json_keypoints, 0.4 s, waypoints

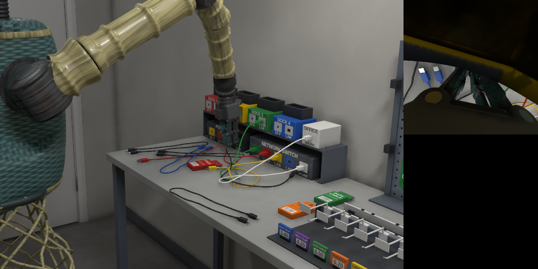R 828 -43 851, 13 -1 -99, -2 -100 0, 11. Base. Camera -366 -1544 1413, 56 79 -27, 82 -58 0
{"arm": {"points": [812.4, -42.0, 970.5, 828.0, -27.4, 851.4, 827.5, -58.3, 851.5]}, "base": [0.0, 0.0, 0.000]}

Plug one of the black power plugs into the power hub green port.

{"arm": {"points": [810.5, -43.4, 969.8, 828.3, -20.2, 851.2, 827.5, -66.0, 851.0]}, "base": [0.1, 0.0, 0.000]}
